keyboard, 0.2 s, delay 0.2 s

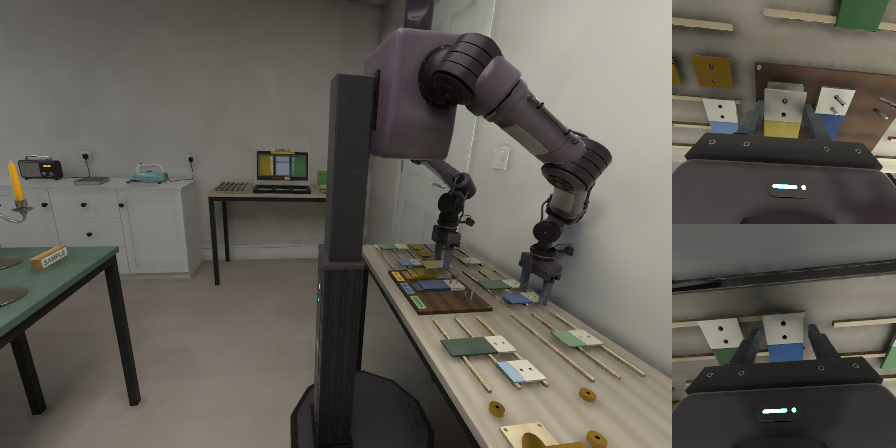R 636 453 851, 0 100 0, 16 0 -99, 69. L 392 416 990, 0 100 0, 16 0 -99, 55. Base. Camera 478, 1 28 96, 100 -4 0

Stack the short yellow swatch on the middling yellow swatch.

L> f8 x11
